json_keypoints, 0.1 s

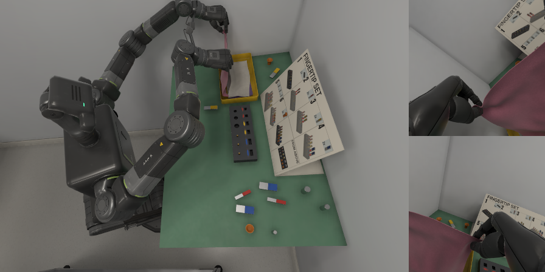R 620 152 222, 40 16 -90, 85 -44 30, 0, tips 14 40 125, 20 52 126, 6 45 63, -10 43 56, -22 41 51. L 697 348 229, 35 3 -94, -86 39 -31, 0, tips 12 -38 125, 17 -52 126, 6 -45 63, -10 -43 56, -22 -42 51. Base. Camera 366 -441 846, 5 46 -89, 92 -38 -14
{"right": {"points": [571.4, 132.9, 330.5, 611.3, 156.6, 219.4, 628.3, 147.9, 225.5], "thumb": [14.2, 39.8, 125.0], "index": [19.7, 51.8, 126.0], "middle": [6.3, 45.0, 62.5], "ring": [-10.5, 43.0, 55.8], "little": [-21.8, 41.5, 51.0]}, "left": {"points": [654.7, 345.3, 341.6, 688.0, 352.3, 226.1, 705.3, 344.4, 232.4], "thumb": [12.4, -38.4, 124.8], "index": [16.7, -51.8, 125.7], "middle": [6.2, -44.7, 62.8], "ring": [-10.1, -43.4, 55.6], "little": [-21.9, -41.7, 50.7]}, "base": [0.0, 0.0, 0.000]}

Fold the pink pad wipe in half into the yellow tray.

{"right": {"points": [586.6, 126.3, 325.3, 624.0, 151.5, 213.7, 641.1, 142.8, 219.2], "thumb": [16.7, 55.6, 119.7], "index": [19.8, 36.8, 120.3], "middle": [6.3, 44.8, 63.1], "ring": [-10.7, 43.4, 55.6], "little": [-21.3, 41.5, 51.0]}, "left": {"points": [669.0, 338.7, 336.5, 700.0, 346.8, 220.4, 717.8, 338.8, 226.4], "thumb": [16.5, -56.2, 118.5], "index": [19.7, -35.1, 118.8], "middle": [6.2, -44.4, 62.9], "ring": [-10.4, -43.0, 55.6], "little": [-21.5, -41.7, 50.7]}}
